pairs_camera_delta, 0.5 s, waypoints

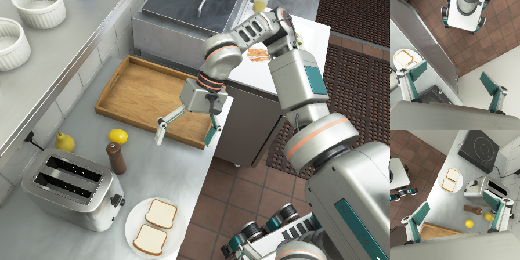R -32 37 823, -36 81 47, -84 -6 -54, 144. L 145 366 710, -10 52 85, 43 79 -43, 144. Camera 1945, 10 -52 -85

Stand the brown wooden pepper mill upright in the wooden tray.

R: position x=-107 y=-34 z=+72 rotation rx=-20.6 ry=+23.9 rz=+22.9 grip=+1 | L: position x=+0 y=+0 z=+0 rotation rx=-0.1 ry=+0.0 rz=+0.0
